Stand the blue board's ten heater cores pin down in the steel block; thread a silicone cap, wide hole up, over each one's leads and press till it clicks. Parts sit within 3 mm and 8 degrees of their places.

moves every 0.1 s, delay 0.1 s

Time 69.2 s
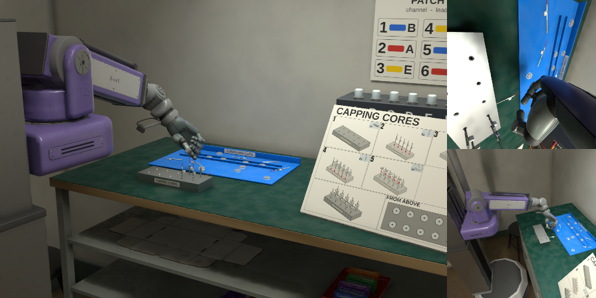C515 R479620666553561441523557579001t517533604i519562605m507536583r492530574l482531566e439564653

R515506506504479525500r500501503l500501502
R515506504505479525500m500501502l500501502
R514506501505480526500m499500502r500500502l500501504
R512506499505480526500
R510506498504479526500l500500502
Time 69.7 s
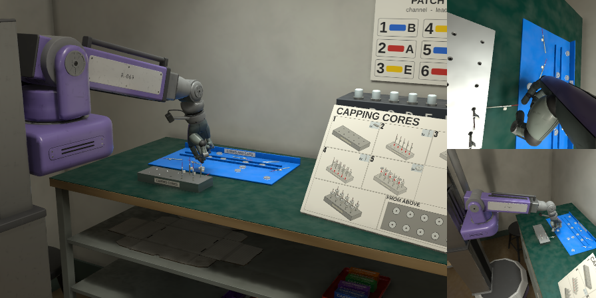C515 R485625669537586465467548581002t518533604i518563605m506536586r492531578l482532570e464561647

R508507496504479526500
R506507494504480526500
R503507493504480525500
R501506493503481524500
R499506493502483522500
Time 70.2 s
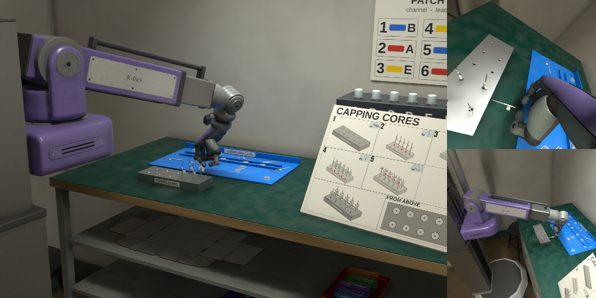C515 R487629668505598481424516563002t518533604i518563605m506536587r492531579l482532570e490568647

R496507491501487518500
R494507491501491512500
R494508494500495506500
R496508497
R498505498
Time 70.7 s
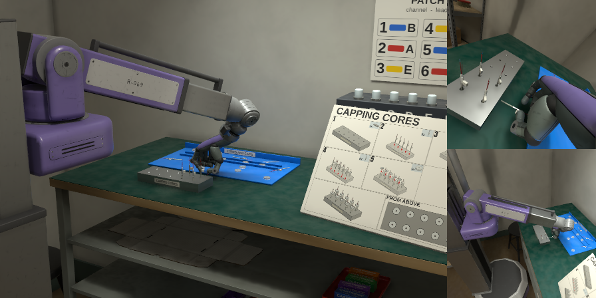C515 R484633665490598482414500551002t518533604i518563605m506536587r492531579l482532570e497577647

hold
hold
R500504500
R500508500
R500508500
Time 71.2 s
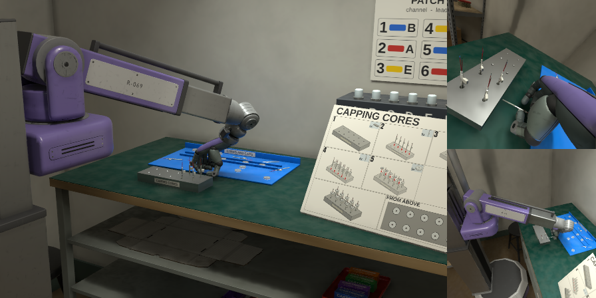C515 R484635665490598482414500551002t518533604i518563605m506536587r492531579l482532570e497579648

R500505499
R500502499
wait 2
Rt500503500i500497499
Rt500505500i501495499
hold
